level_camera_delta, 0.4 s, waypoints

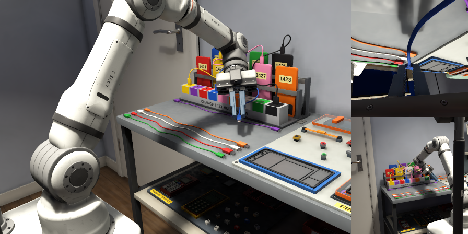R 151 304 853, -7 70 -71, 98 -7 -16, 11. Base. Camera 1152, -2 34 94, 100 7 0

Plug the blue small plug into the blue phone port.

R463402621547521475489 B500500500
